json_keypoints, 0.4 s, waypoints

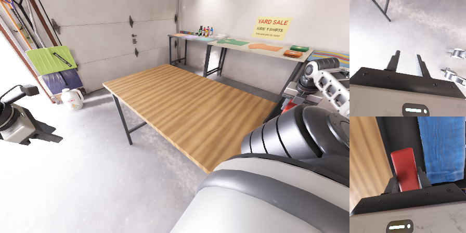R 21 -761 123, -3 -30 -95, -100 7 0, 45. L 578 -14 160, 22 -38 -90, -98 -4 -22, 40. Base. Head -48 40. Camera 97 -64 473, 51 -57 -64, -74 -67 0
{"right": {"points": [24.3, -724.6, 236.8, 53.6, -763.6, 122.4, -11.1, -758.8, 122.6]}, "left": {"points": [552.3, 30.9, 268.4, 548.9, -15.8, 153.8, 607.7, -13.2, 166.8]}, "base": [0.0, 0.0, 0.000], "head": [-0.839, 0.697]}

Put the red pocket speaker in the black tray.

{"right": {"points": [19.4, -728.0, 210.7, 46.2, -766.9, 96.4, -13.4, -762.5, 96.6]}, "left": {"points": [552.3, 31.2, 268.4, 549.0, -15.5, 153.9, 607.6, -12.9, 166.8]}}
